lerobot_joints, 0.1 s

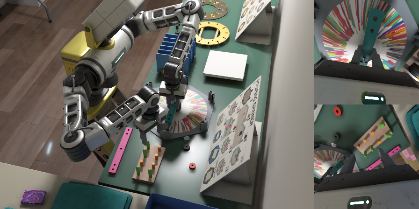R joints 95 61 -83 124 -81 98 -94, 354 -226 154, -1 0 -100, -38 -93 0, 68. L joints 110 19 -117 118 98 -64 11, 330 45 56, 0 1 -100, -99 -14 0, 28. Torso joints 349. Base. Camera 789 -1035 1227, -32 64 -70, 91 40 -5
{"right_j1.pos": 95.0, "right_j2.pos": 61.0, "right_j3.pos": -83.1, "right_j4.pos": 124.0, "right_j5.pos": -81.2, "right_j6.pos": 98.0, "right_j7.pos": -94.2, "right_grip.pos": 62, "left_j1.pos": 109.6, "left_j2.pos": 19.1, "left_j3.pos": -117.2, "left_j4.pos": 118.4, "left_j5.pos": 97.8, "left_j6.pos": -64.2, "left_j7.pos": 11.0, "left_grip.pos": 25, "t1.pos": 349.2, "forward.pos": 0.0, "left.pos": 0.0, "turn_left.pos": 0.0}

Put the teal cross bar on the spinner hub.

{"right_j1.pos": 95.0, "right_j2.pos": 61.0, "right_j3.pos": -83.1, "right_j4.pos": 123.9, "right_j5.pos": -81.2, "right_j6.pos": 98.0, "right_j7.pos": -94.2, "right_grip.pos": 62, "left_j1.pos": 109.6, "left_j2.pos": 19.1, "left_j3.pos": -117.2, "left_j4.pos": 118.4, "left_j5.pos": 97.8, "left_j6.pos": -64.2, "left_j7.pos": 10.9, "left_grip.pos": 37, "t1.pos": 349.2, "forward.pos": 0.0, "left.pos": 0.1, "turn_left.pos": 0.0}
